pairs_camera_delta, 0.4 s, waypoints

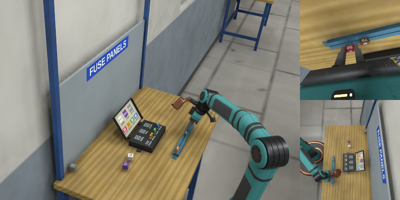R 218 142 2002, -40 68 61, -38 48 -79, 26. Camera 2108, 9 -83 -55

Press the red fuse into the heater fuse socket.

position x=-56 y=-27 z=-65 rotation rx=-0.3 ry=+0.1 rz=-0.6 grip=-26
